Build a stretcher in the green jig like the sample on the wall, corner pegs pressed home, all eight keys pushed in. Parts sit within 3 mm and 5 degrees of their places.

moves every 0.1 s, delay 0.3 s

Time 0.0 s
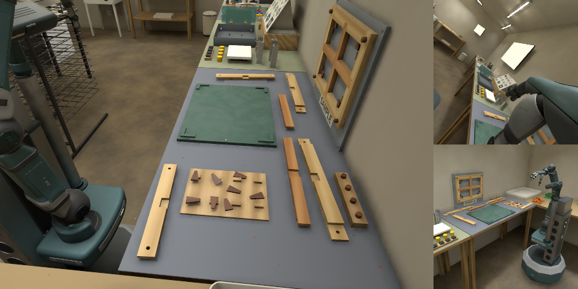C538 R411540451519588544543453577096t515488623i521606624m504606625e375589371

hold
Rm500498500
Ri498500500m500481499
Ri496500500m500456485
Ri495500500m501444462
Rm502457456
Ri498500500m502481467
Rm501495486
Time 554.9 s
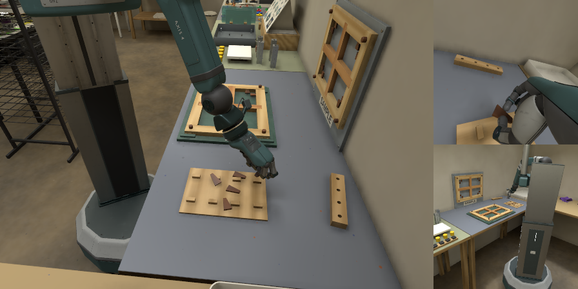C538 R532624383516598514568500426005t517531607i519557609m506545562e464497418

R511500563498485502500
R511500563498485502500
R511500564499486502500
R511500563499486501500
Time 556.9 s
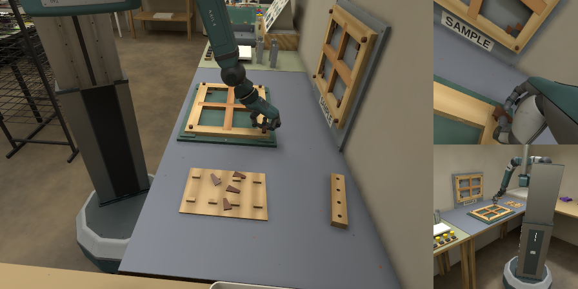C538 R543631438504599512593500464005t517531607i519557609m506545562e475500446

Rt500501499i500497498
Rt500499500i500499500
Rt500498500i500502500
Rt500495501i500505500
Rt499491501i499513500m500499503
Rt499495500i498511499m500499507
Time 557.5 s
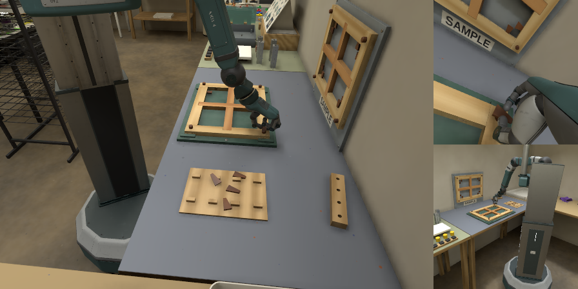C538 R543631438504599512593500464006t517530607i519557609m506545562e475500446

Rm500498507
Rt500501499m500499507
R499497500m500500505
R498491501m500501504
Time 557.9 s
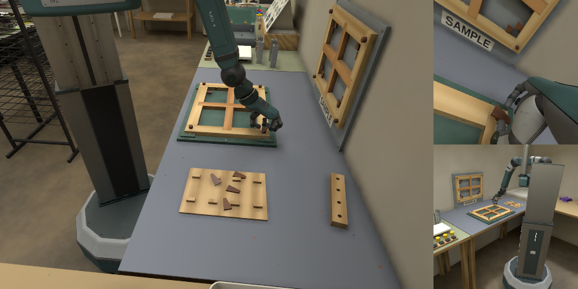C538 R543631438504599512593500464018t517523607i518569608m506544567e475500446

R498487501
R499485500
R499488500m500500501
R499494500
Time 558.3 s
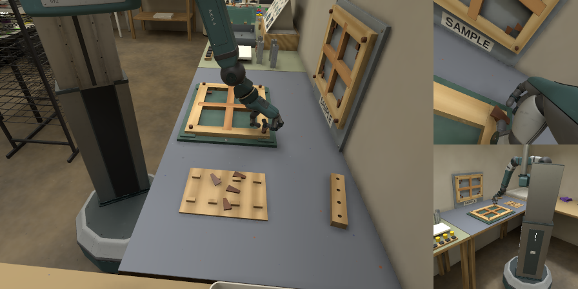C538 R542629438504599512593500464018t517524607i517570608m506543573e475497446

hold
hold
R500500500
Rt501498504i499504506
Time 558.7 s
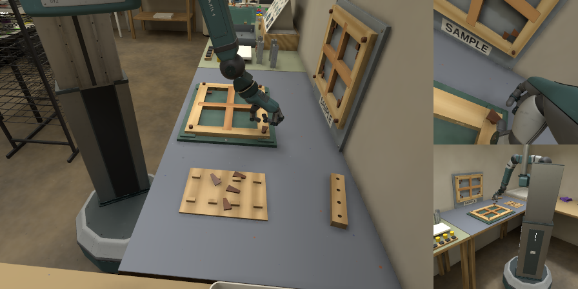C538 R542625438504599512593500464018t517524607i517570608m506544574e475493446

Rt501489513i497514515
Rt500476517i497527516
Rt499469512i499530509
Rt500476505
Rt498487500
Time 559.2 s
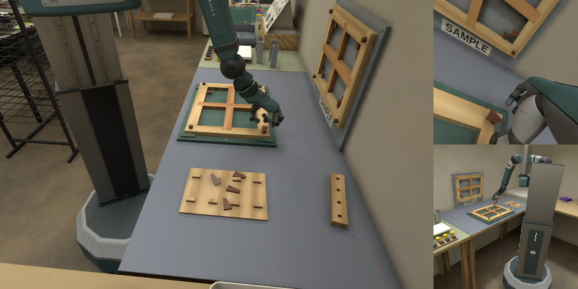C538 R542625438504599512593500464036t518513619i514585622m506544574e475493446

Rt499494499
Rt498498499
Rt499507501i500495502
R498504498t499513501i500488501
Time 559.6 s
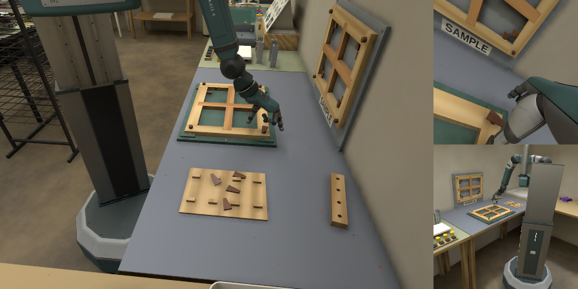C538 R542625438504599512593500464070t516489624i515605624m506544574e475493446

R497508497500501500500t500515501i500488501
R498510497t500512500i500489500
R499508498t500512500i500489500
Rt500513500i500488500
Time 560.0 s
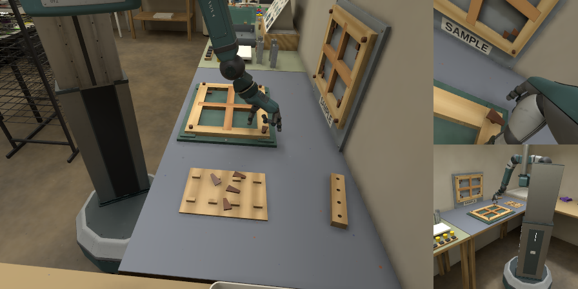C538 R541627437504599512593501463053t515500625i515593626m506544574e475495446

R500501500t500513500i500489500
Rt500511500i500489500
Rt500509500i500488500
Rt500508500i500494500
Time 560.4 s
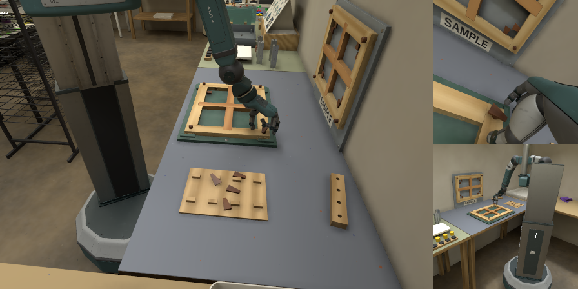C538 R541629437504599512593500463032t515515625i515580626m506544574e475497445

Rt500502500i500494500
Rt500503500
Rt500502499i500495499
Rt500504500i500494500
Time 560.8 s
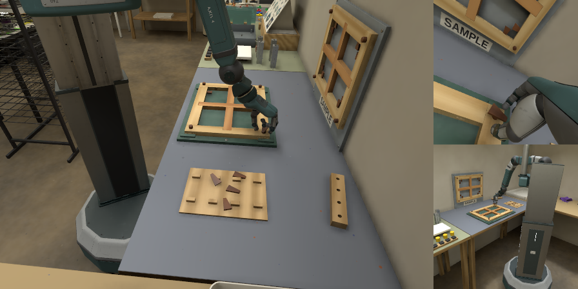C538 R541629437504599512593500463018t515524625i515571626m506544574e475497445

Rt500505500i500494500
hold
Rt500504500i501494500
Rt500504500i501494500
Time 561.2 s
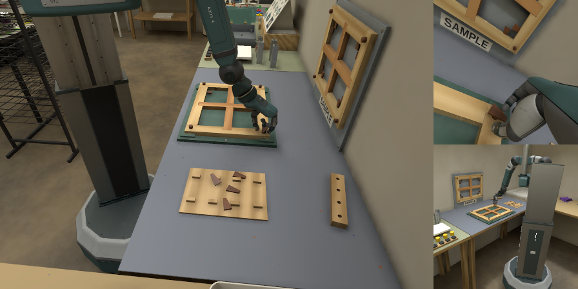C538 R541629437504599512593500463012t515527624i515564626m506544574e475497445

Rt500505500i501494500
Rt500505500i500497500
Rt500501500
Ri500497499m500500499
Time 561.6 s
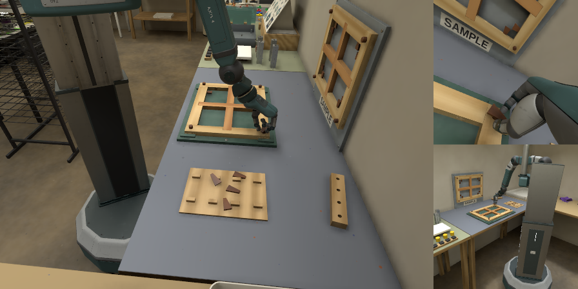C538 R541629437504599512593500463004t515532625i516559626m506544574e475497445

hold
Rm500500498
hold
Rt500502499
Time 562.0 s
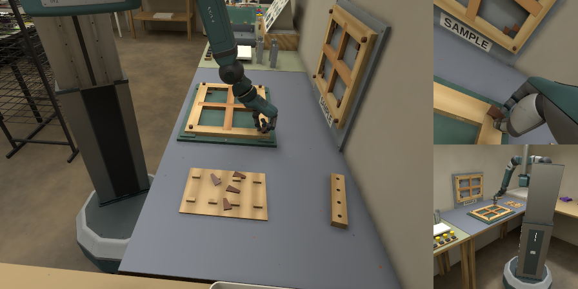C538 R541629437504599512593500463004t515532625i516558626m506544574e475497445

Rt500501499
Rt500501500i500499500
Rt500499500i500501500
Rt500496501i500503500
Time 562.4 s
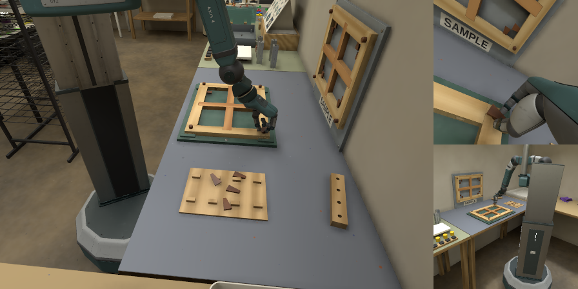C538 R541629437504599512593500463004t515532624i516558626m506544572e475497445

Rt500495500i499505499
Rt500497500i499504500
Ri499504500m500500501
Rt500501500i500502500
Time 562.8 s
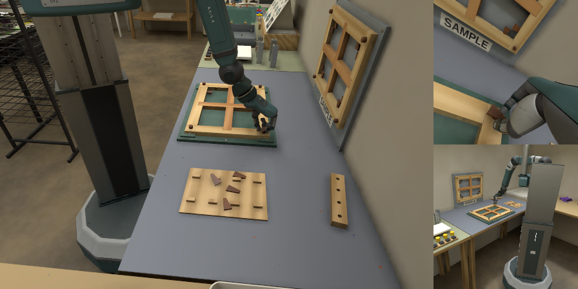C538 R541629437504599512593500463008t515529625i516560626m506544572e475497445

Rt500502500
R500499500m500500501
hold
hold
R499499499
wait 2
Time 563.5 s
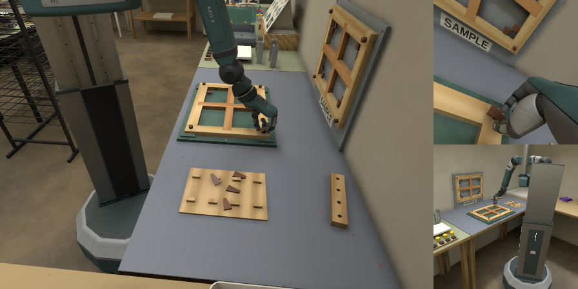C538 R541629437504599512593500463009t515530625i515564626m506544574e475497445

Rt500506500i500495500
hold
Rt500506500i500494500
R500500500t500506500i501494500
Rt500502499i500498499
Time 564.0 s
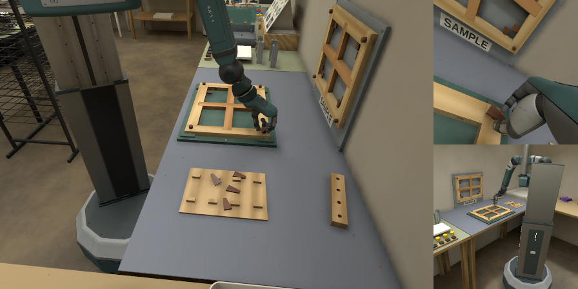C538 R541628437504599512593500463005t515532625i515562626m506544574e475496445

Rm500500499
hold
hold
hold
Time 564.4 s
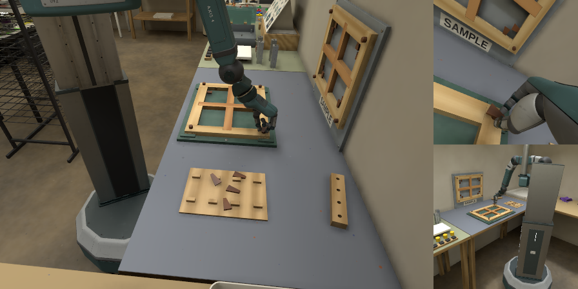C538 R541628437504599512593500463002t515535625i516559626m506544574e475496445

R500494500
R499489501
R492490503500499500500
R482493505498498500500
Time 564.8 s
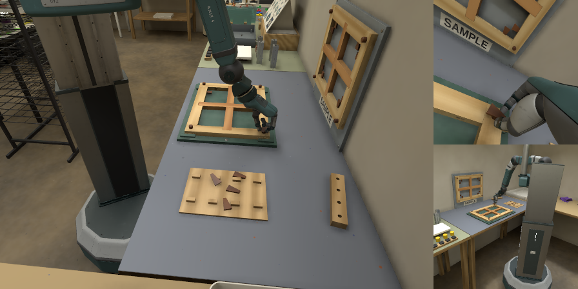C538 R541628437504599512593500463002t515535624i516560625m506544573e475496445

R464499509497494501500
R450504514495492502500
R440508517494490502500
R438508518494489501500
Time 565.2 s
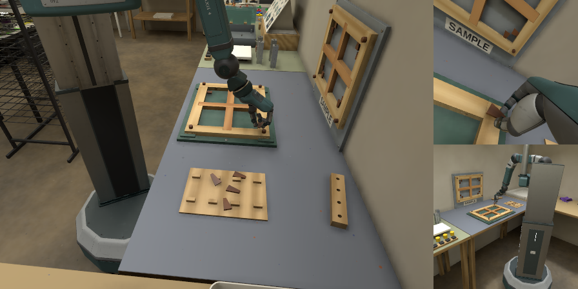C538 R533625439504599510594500467002t515535624i516560625m506544573e475490446

R437508519494489502500
R440508518494489502500
R453511514495491501500
R469514509497494501500
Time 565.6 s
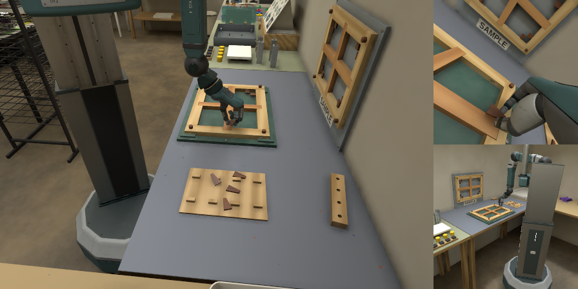C538 R507628447500600501598500482002t515535624i516560625m506544573e475487449

R485513505
R495510502
hold
hold
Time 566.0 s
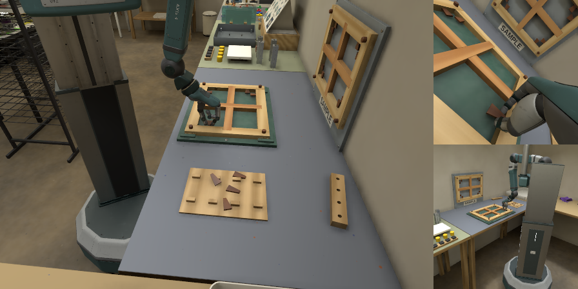C538 R493633451499600496600500491002t515535624i516560625m506544573e476493451

hold
hold
R501501499
R501502499
R500502499
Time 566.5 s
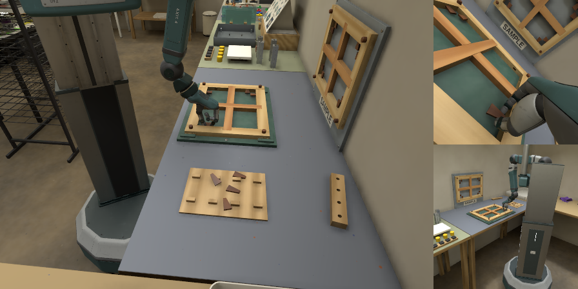C538 R493634452499600496600501491002t515535624i516560625m506544573e476494451

hold
hold
hold
R499501499
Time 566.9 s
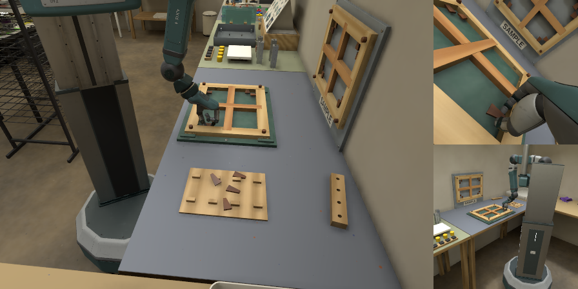C538 R493635451499600496600500491002t515535624i516560625m506544573e476494451

R499501498500501500500
R499501497
hold
hold
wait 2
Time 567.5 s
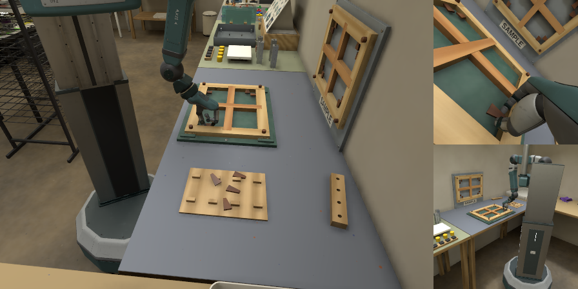C538 R493635451499600496600500490002t515535624i516559625m506544573e476494450

R499501499
hold
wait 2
Rt500501500i500499500
Rt500499500i500499500
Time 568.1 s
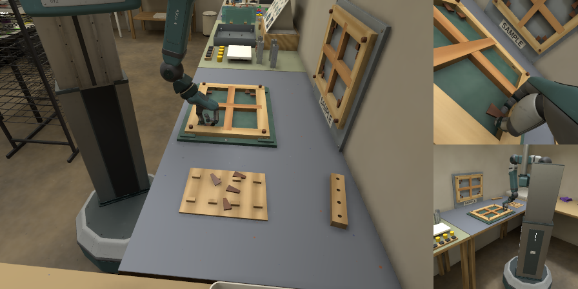C538 R493635451499600496600500490002t515535624i516560625m506544573e475494450

Rt500498500i500502500
Rt500495500i500505500
Rt500493500i499507500
R500501499t500492500i499508500m500500501
Rt500493500i499508500
Rt500495500
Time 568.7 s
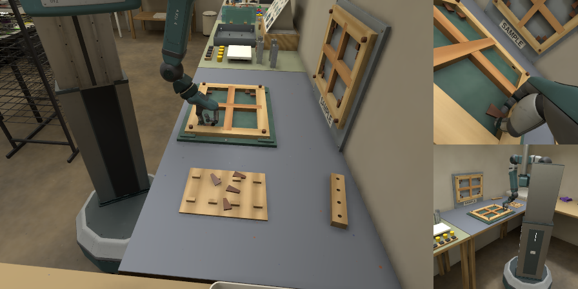C538 R492635450499600496600500490005t515533624i516561625m506544573e475494450

R500496500t500496500i500505500
R500487500t500499500i500501500
R501483501498496502500t500502500m500500499
R501486503493488507500t500503500
